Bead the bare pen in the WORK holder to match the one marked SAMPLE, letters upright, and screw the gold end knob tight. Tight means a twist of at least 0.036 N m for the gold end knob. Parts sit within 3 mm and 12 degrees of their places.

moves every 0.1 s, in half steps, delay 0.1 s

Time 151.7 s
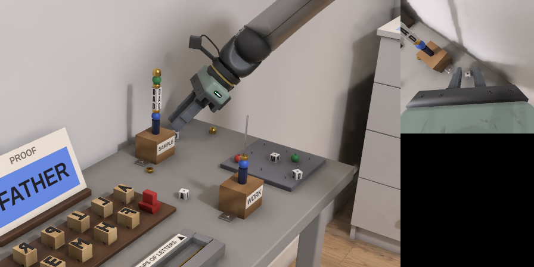C524 R492636561434574490485500599026e588534528

R502522499
hold
R500504500
R500500500
R500500500500498500497
hold
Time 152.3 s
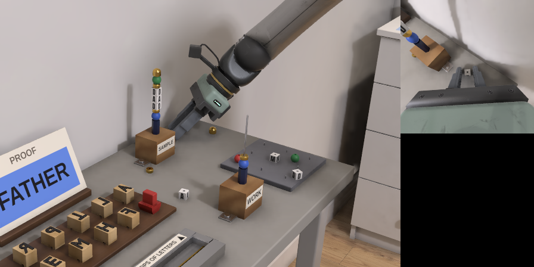C524 R492640561434574490485500599026e587536530

R500500500500500500500
hold
hold
hold
R500500500500500500497
hold
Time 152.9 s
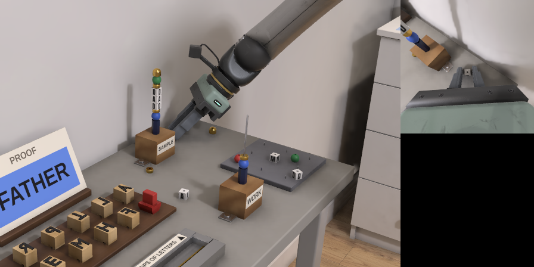C524 R492640561434574489484500599023e587537530

R500500500500500500497
hold
R500500500500500500497
hold
R500500500500500500497
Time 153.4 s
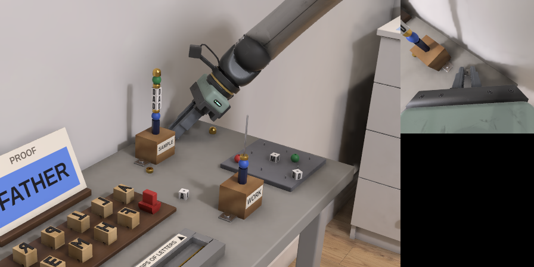C524 R492640561434574489484500599014e587537530

hold
hold
hold
R502486496
R505472488
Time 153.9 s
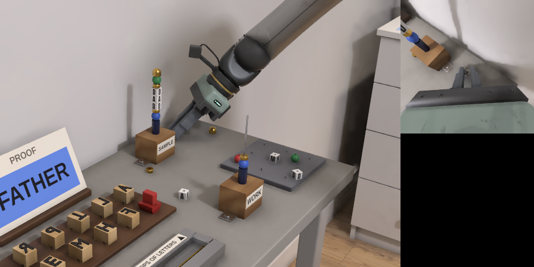C524 R492640561434574489484500599014e587537530

R514464472
R523462455
R532452438500494500500e538448469
R536446422500486500500
R539442416500476500500
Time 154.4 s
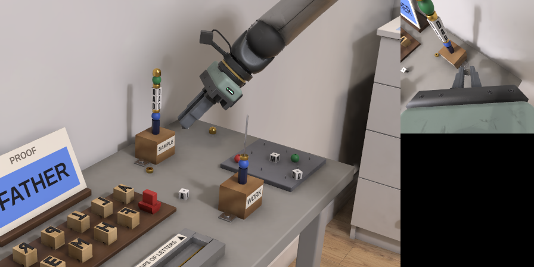C524 R498628549434574488481500598014e594526523

R540440413499468498500
R541440415499462498500
R541438415500460500500
R541438415498460501500
R541438415499460498500
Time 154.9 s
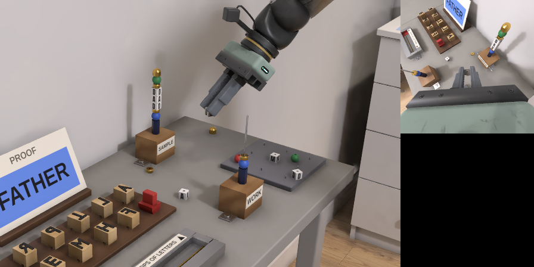C524 R510612526441574468452499588014e604512510

R541440415499458498500
R543440414500458500500
R543450418498462501500
R539464423497464499500
R530482439499472498500
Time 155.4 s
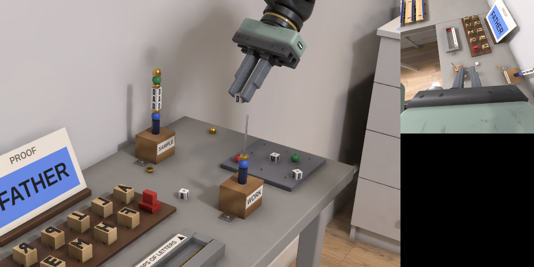C524 R521597503456574449424499565014e613504497

R520496459499482498500
R511502480
R503502494500496500500
R500500500500498500500
hold
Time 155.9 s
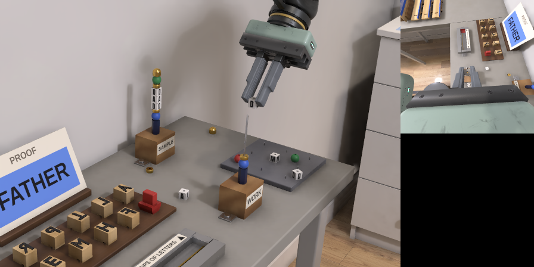C524 R525596496463575445417500555014e614503493

R497500499
R493500492
R491504484
R490506483
R491508484
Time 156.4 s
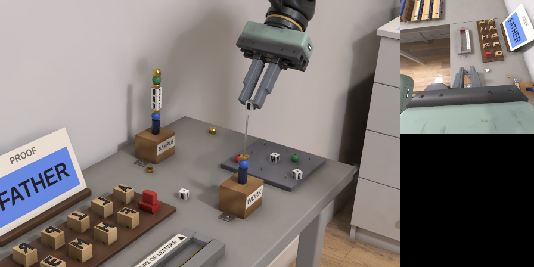C524 R524596494463575444417500555014e614503493

R495512491
R499514498
R500520500
R500528500
R500540500
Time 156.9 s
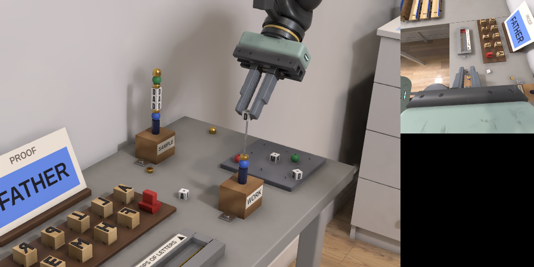C524 R523601492463574444417500555014e612504494

R500550500
R498552501
R500546500
R500534500
R500522500
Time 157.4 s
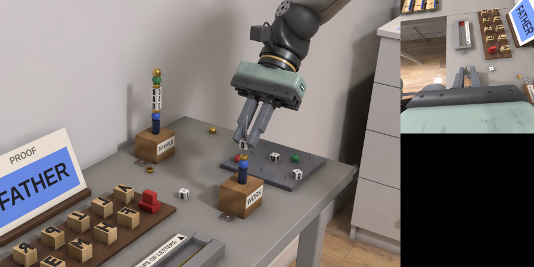C524 R523613492463574444417500555014e607507501

R501512502
R501504502500500500512
R500500500
hold
hold
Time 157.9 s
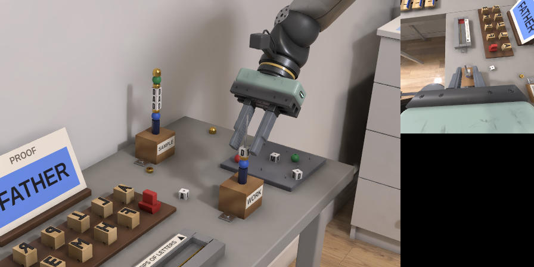C524 R523615492463574444417500555026e605509503

hold
hold
R507496512
R515494526
R510498542503496498500
R497508552509490495500
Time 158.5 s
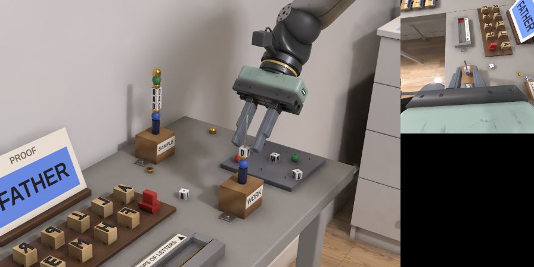C524 R524615495463574444417500555026e606508503

R468530541516484491500e461528529
R441544522519482489500
R428550506517484490500
R427548493512488493500
R430544482507492496500
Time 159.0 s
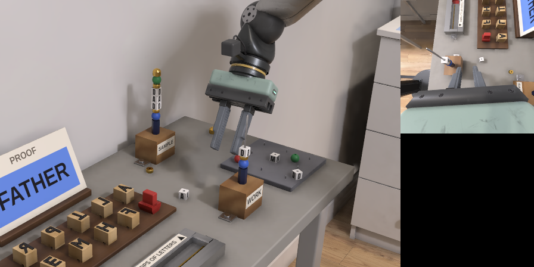C524 R514623503476584450410500543026e594517509

R438536476504498500500
R455526477
R471516485
R484508493500500500500
hold
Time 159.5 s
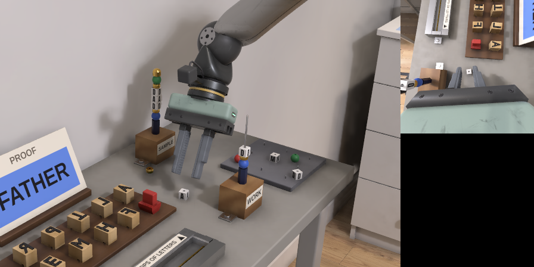C524 R499632498479586453408500540026e581526509

hold
hold
R500510500500498500500
R501522502500494500500
R501530502500494500500
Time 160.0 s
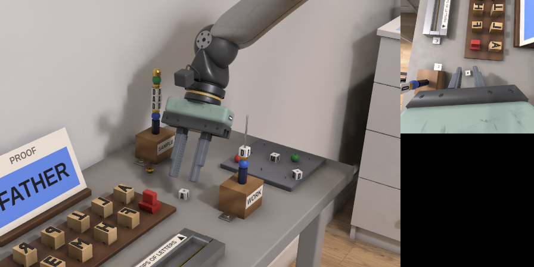C524 R499633498480586453408500539026e580526509

R500530500500496500500
R500526500
R500522500
R502512499
hold
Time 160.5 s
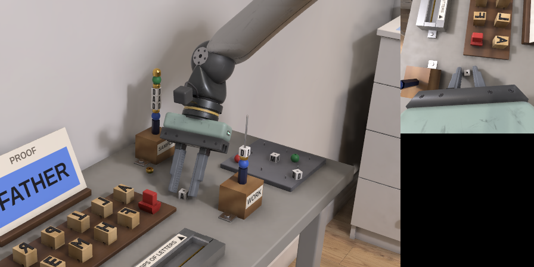C524 R499640498481586452407500537026e577531512

R500500500
R498500501500500500497
R500500500
R500500500500500500497
hold
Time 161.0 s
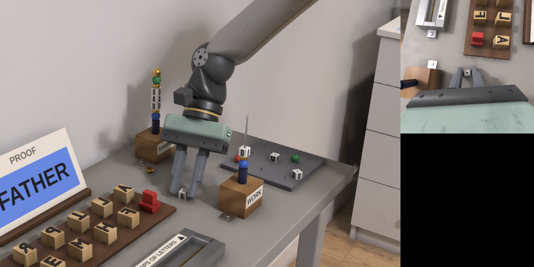C524 R499641498481586452407500537020e577531512

R500500500500500500497
hold
R500500500500500500497
hold
R500500500500500500497
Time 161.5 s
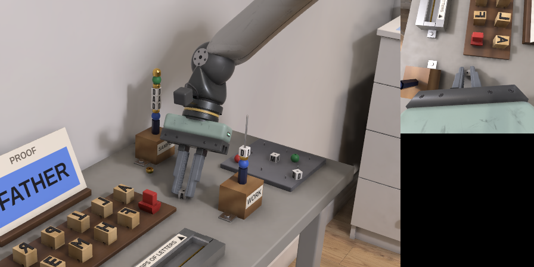C524 R499641498481586452407500537014e577531512

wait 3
R500486500500496500500
R500470500500492500500
R502458499500486500500
R502450499500476500500
R502436499500464500500
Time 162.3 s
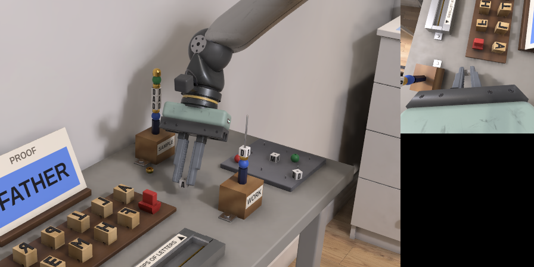C524 R499633498485586451404500528014e578529510

R502426499500454500500
R503420498500450500500
R504420500500450500500
R504420500500448500500
R507424501499448498500
